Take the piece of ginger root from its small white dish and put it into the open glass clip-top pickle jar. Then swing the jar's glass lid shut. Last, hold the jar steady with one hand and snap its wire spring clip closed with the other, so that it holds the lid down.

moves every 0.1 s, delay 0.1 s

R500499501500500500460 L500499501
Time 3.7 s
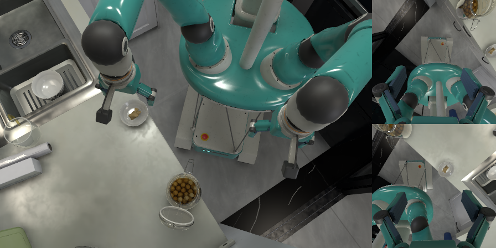C574 R470663314500600500402500522096e484630380 L555661289500600500402500522096e600632337

R499504502500501500460
R498512504499503501460
R496523508499505501500
R495533512499507502460
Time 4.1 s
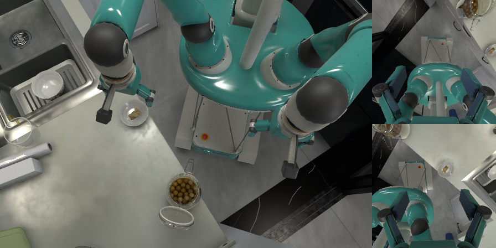C574 R470668315499600499403499525085e484629382 L555661289500600500402500522096e600632337

R494541514498509502466
R493545514498509502500
R493546515498509503500
R493547515498510503500
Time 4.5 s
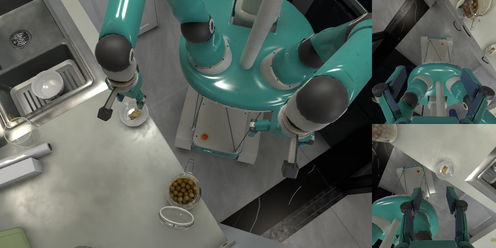C574 R467687321496600498407497537045e484629392 L555661289500600500402500522096e600632337

R493547515498510502500
R493546515498510502500
R493546515497510502500
R493547514497510502500
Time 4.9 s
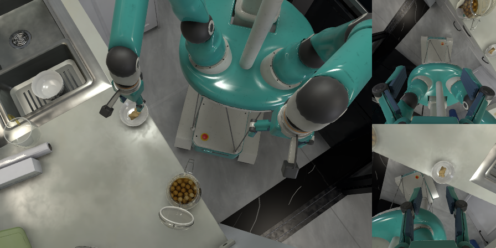C574 R464708328492600495414496551045e484629397 L555661289500600500402500522096e600632337

R493547514498510503500
R493546515498509503500
R493545514497509502500
R493543513497509502500
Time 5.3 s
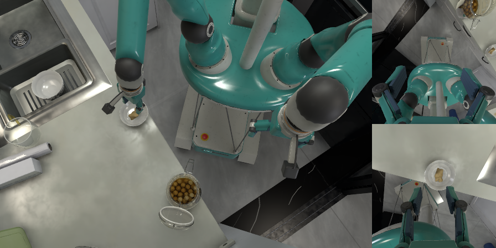C574 R460730334488599493423495564045e483629395 L555661289500600500402500522096e600632337

R495535511498507502500
R496524508498505501500
R498513505499503501500
hold
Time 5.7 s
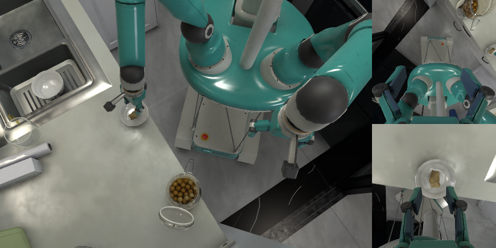C574 R458744338486599491430496571045e478631388 L555661289500600500402500522096e600632337

hold
hold
hold
hold
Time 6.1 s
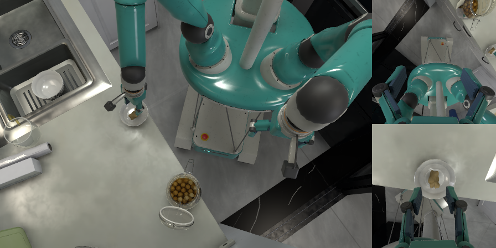C574 R458745338485598492430495571045e477632388 L555661289500600500402500522096e600632337

R499498501
hold
R500498501
hold
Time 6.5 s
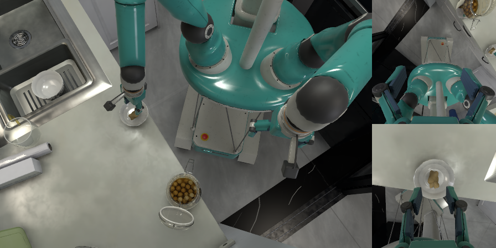C574 R458745338485598492430495571045e477632388 L555661289500600500402500522096e600632337

hold
R500508499
R499518499
R498524499
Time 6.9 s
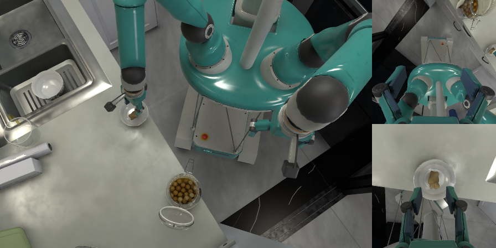C574 R458749338485598492430495571045e475633385 L555661289500600500402500522096e600632337

R498525499
R498521499
R499516499
R499513500
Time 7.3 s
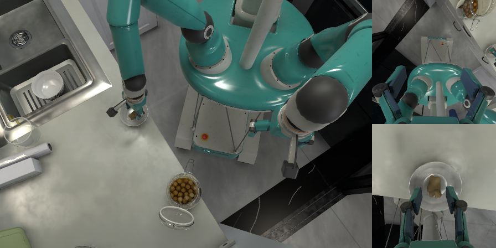C574 R457758338485599492430495571045e470637378 L555661289500600500402500522096e600632337

R499511500
R499506500
hold
hold
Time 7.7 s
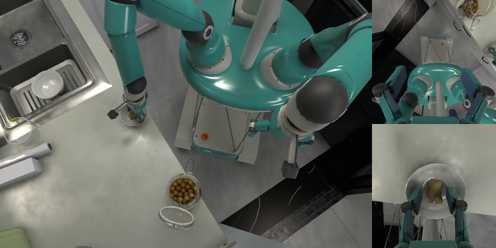C574 R457762337485599492430495571045e467640375 L555661289500600500402500522096e600632337

R500499501500500500467
R500499500
hold
hold
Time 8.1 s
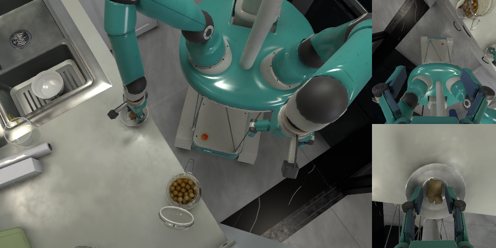C574 R457762337485599492430495571037e467640374 L555661289500600500402500522096e600632337

hold
hold
hold
hold
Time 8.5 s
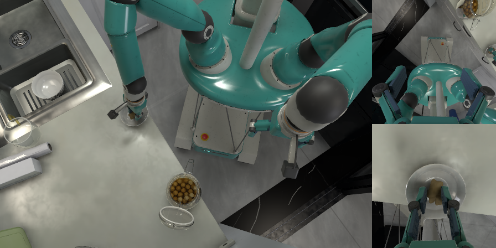C574 R457762337485599492430495571026e467640374 L555661289500600500402500522096e600632337

R500489501 L498501497500496502460
R501479501 L495505494501492505460
R502472499 L491510491502486509460
R503469496500499500500 L489512488502483511460
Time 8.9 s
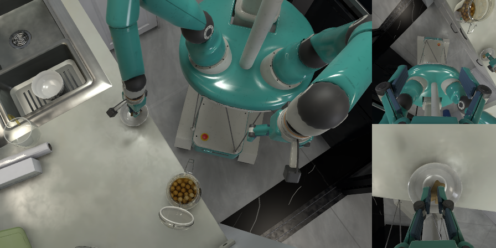C574 R457756338485598492430495571012e470638378 L553663287495600501401495513086e600632336

R503480497 L493507492501489507500
R502494499
L499498500
hold
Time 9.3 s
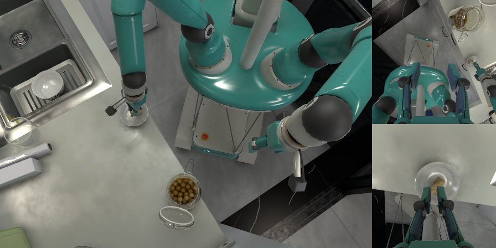C574 R458750336485598492430495571012e474634383 L550666284486599501401486500051e602633335

hold
R500500501500502499531
R499503502501505497500
R499506503502508496500
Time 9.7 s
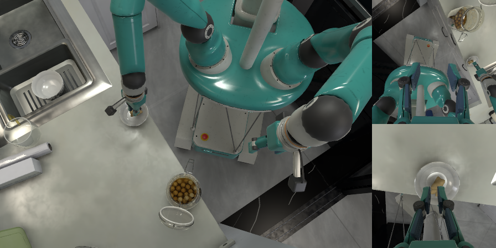C574 R458750337486599492431496572016e474634383 L550666284486599501401486500051e602633335

R499508504502511495500
R499509505502513493500
R498509505502513493500
R499509505502511494500
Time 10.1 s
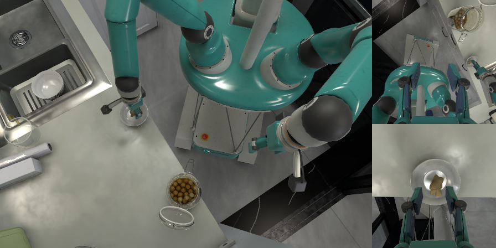C574 R457754338494600497444499583043e471636380 L550666284486599501401486500051e602633335

R499509504502509495500
R499510502501505497500
R500511501500502499500
R500511501500501500500
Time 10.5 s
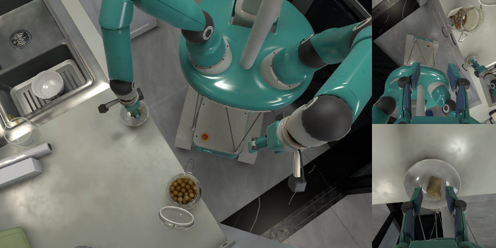C574 R457759339500600500454500589043e467639377 L550666284486599501401486500051e602633335

R500510500500500500490
R500507499500500500500
R500503499
R500501499
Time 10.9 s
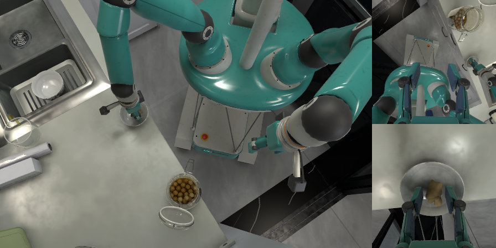C574 R457763339500600500454500589038e464642374 L550666284486599501401486500051e602633335

hold
hold
R500499500500500500479
hold
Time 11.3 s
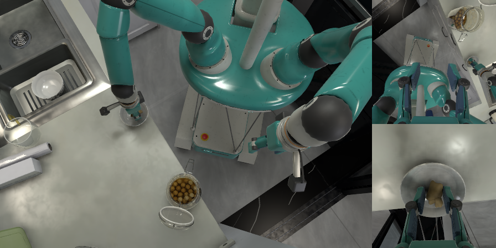C574 R457764339500600500454500589032e464643373 L550666284486599501401486500051e602633335

hold
hold
hold
hold
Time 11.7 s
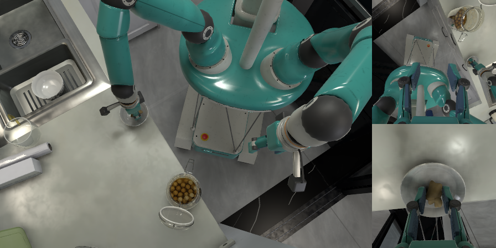C574 R457764339500600500454500589030e464643373 L550666284486599501401486500051e602633335

R500489500 L498501498501497502500
R500479500 L495505495502493505500
R502471499500499500500 L492508492504488508500
R504466495500497500500 L490510489505484510500
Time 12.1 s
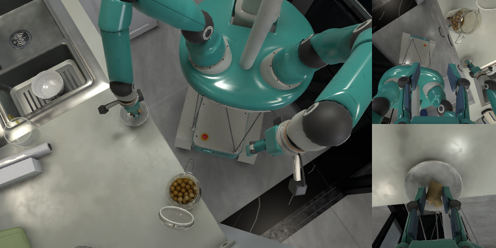C574 R457758339500600500454500589030e466640376 L549668282481598502402482492051e603633334

R510464485499494500500 L488513486506482511500
R516465476499490500500 L487514485506481511500
R521466469499487500500 L488513485506481512500
R524467466498485500500 L488513486506481512500
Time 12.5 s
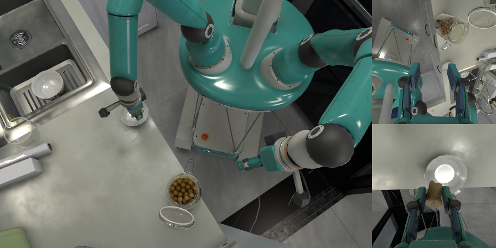C574 R462743331499600499444501583030e474634381 L543674276465594504412468464051e605634331

R525467464497484500500 L487513486507481512500
R525466464497484500500 L487513486508482513500
R524467464498484500500 L487513485509482513500
R524467463498485501500 L487513485509483512500
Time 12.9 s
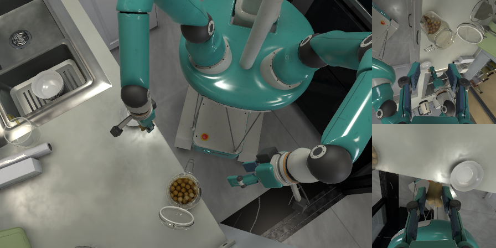C574 R474726313499600495424503565030e480632378 L537681269445584502437459434051e608636328

R525468463498485501500 L487514486509483512500
R525469462498484501500 L488514486510483513500
R526473460497483501500 L488513486511484513500
R526479457497483501500 L487513485511485513500
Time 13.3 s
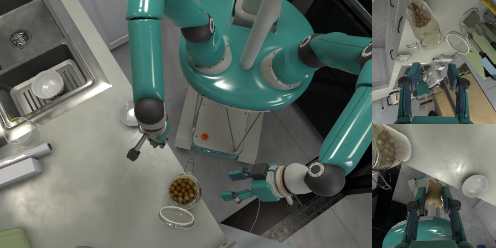C574 R484714298499600492412502547030e483632372 L532687263432573498460461417051e609638325

R526487455498484502500 L487513485511485513500
R526493454498484502500 L487513485512486514500
R525499454497484502500 L488513485513487514500
R523503457497486501500 L487513485513487514500
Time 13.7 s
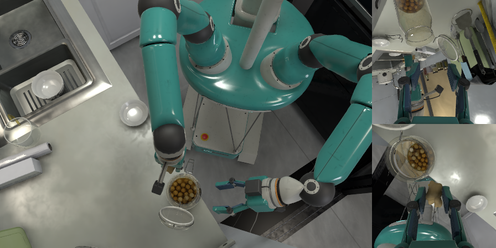C574 R496710278498599489403501523030e489636357 L526693256419559494487473405051e609641320

R517504467498489501500 L487513485513487514500
R512502478498493501500 L487513486513488514500
R506500490 L488512486512489514500
R501499498499499500500 L489511487512489514500
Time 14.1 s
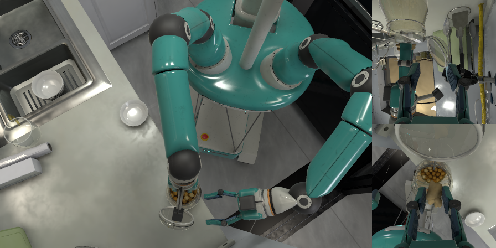C574 R503711265499599487400500509030e495643344 L520700249410542489509492401051e608647314

L492509490510491511500
L494505493506494507500
L497501497
L499499500501499501500
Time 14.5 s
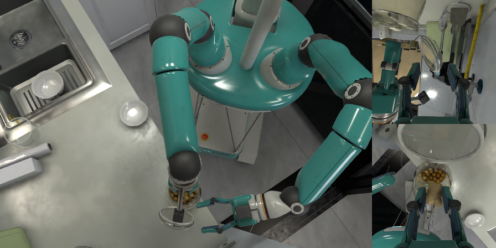C574 R503712264499599486400500508030e495643343 L517704245407531483520507402051e606652309

hold
hold
hold
hold
